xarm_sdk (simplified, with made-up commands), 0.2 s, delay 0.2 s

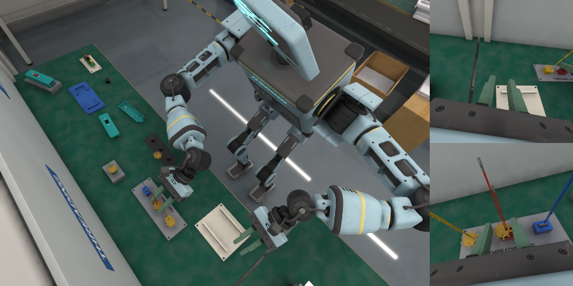R 693 31 856, 81 -1 -58, -1 -100 0, 35. L 586 310 922, 80 -16 -57, -20 -98 0, 24. Base. Camera 768 334 1702, -38 -37 -85, -75 66 6
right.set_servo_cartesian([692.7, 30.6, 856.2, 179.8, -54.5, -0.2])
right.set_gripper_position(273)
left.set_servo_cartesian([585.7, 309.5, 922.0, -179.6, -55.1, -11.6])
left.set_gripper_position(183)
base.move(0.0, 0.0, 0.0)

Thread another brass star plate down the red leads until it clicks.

right.set_servo_cartesian([691.7, 29.9, 847.4, 179.7, -54.4, -0.2])
right.set_gripper_position(0)
left.set_servo_cartesian([585.7, 309.6, 921.9, -179.6, -55.1, -11.6])
